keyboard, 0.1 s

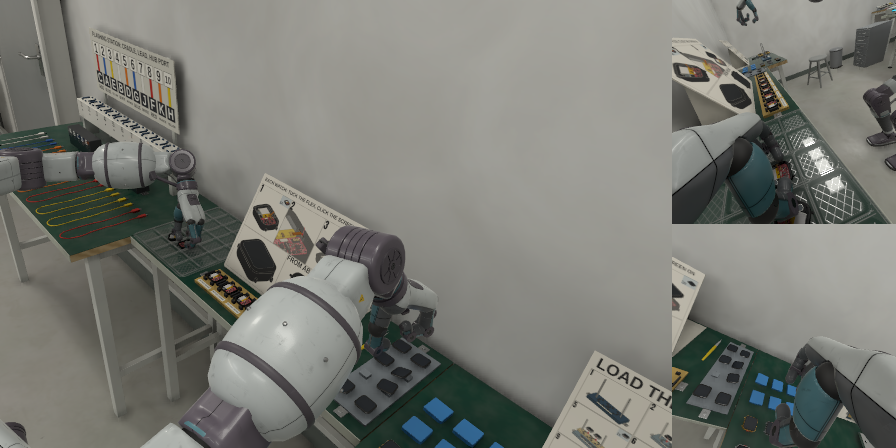R 151 590 654, -1 100 1, 84 0 55, 22, tips 24 29 133, 25 87 135, 8 55 93. L -407 859 1348, -19 97 -17, -70 -1 72, 16, tips 25 -32 133, 26 -83 135, 9 -53 87. Base. Camera 868, 4 49 87, 100 -8 0

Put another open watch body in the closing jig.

L> a1 r4 s1 x15 middle 0 0 -2
